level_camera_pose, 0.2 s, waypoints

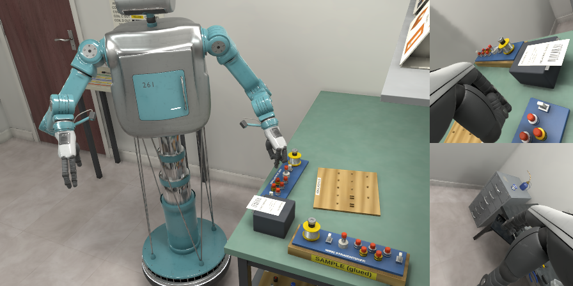R -494 697 1086, 0 100 0, 11 0 -99, 96, tips 15 -12 123, 21 106 124, 4 106 125. L 166 825 1259, 0 100 -9, -48 8 87, 0, tips 21 -44 80, 17 -48 125, 6 -44 74. Base. Camera 1778, -4 49 87, 100 7 0
R377674522500600500511500401096t500500500i500500500m500500500 L541706565500600491452508587000t500500500i500500500m500500500 B500500500

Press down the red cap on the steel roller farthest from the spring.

L536696575500600500452500588000t501500500 B500499500
